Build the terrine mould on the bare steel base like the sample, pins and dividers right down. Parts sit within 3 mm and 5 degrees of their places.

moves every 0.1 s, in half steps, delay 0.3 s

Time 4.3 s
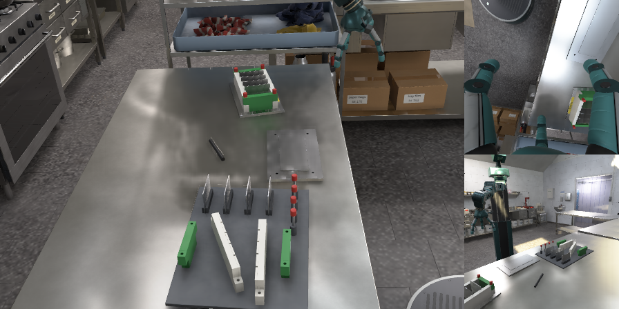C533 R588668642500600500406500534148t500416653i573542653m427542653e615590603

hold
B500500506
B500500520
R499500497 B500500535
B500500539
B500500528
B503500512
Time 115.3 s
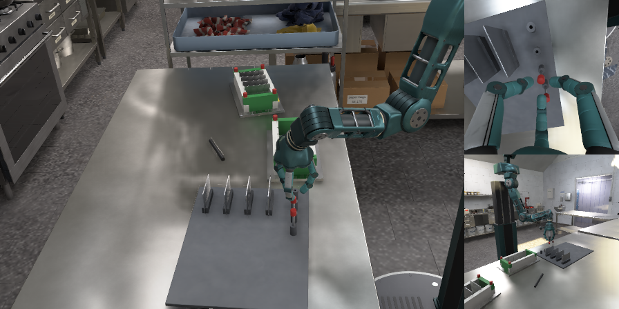C533 R527707520500600500564500423032t500476653i521512653m479512653e598659533

hold
hold
R499514502
R499528502
R499530502
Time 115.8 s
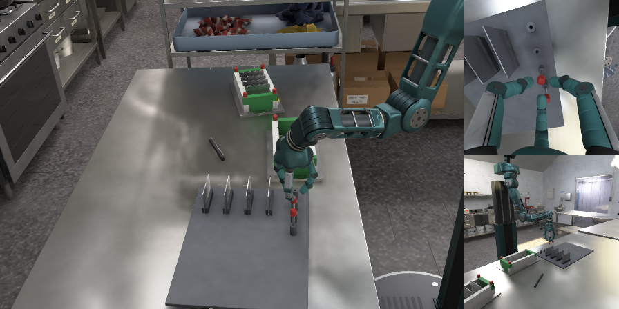C533 R527707520500600500564500423032t500476653i521512653m479512653e598660533

R500522500
R500512500
hold
hold
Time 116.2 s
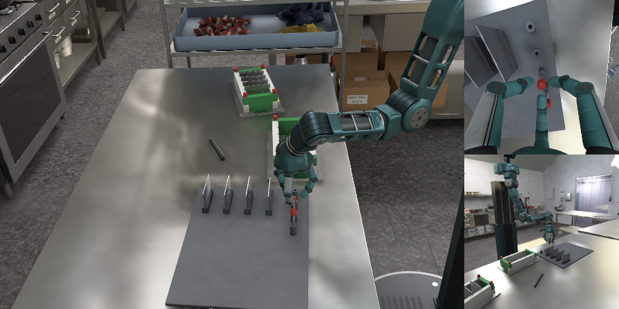C533 R527712520500600500564500423032t500476653i521512653m479512653e598660533

R500500500t500503500i497498500m503498500
Rt500505500i495497500m505497500
Rt500505500
Rt500505500i495497500m505497500
Rt500505500i495497500m505497500
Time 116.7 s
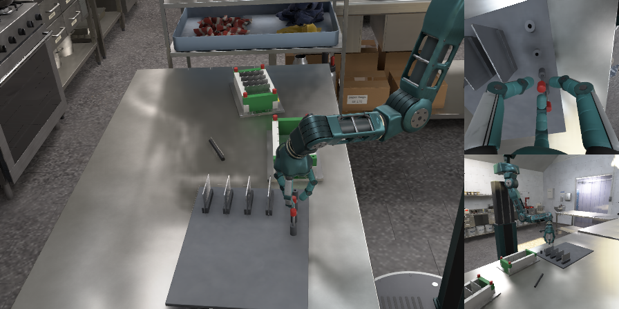C533 R527713520500600500564500423029t500477653i520511653m480511653e599660533

Rt500505500i495497500m505497500
Rt500505500i495497500m505497500
Rt500503500i497498500m505497500
Rt500507497i491495495m509495495
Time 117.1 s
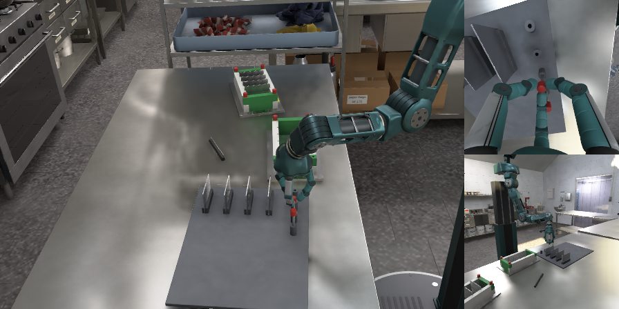C533 R527713520500600500564500423015t500484653i514508653m486508653e599660533

Rt500514492i482490488m518490488
Rt500520488i475486481m524486481
Rt500519489i476486483
R500498500i477487483m523487483
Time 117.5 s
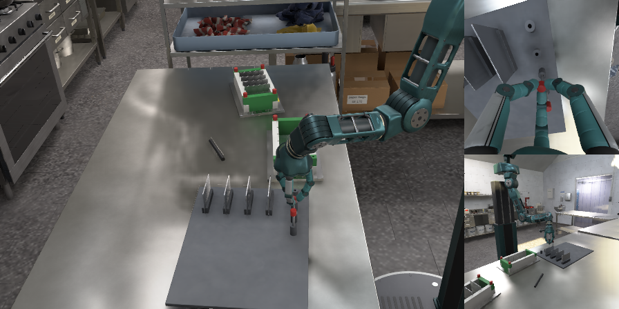C533 R527713520500600500564500423011t500486653i512507653m489507653e599660533

R500484500i477487484
R500468500
R500456500
R500448500
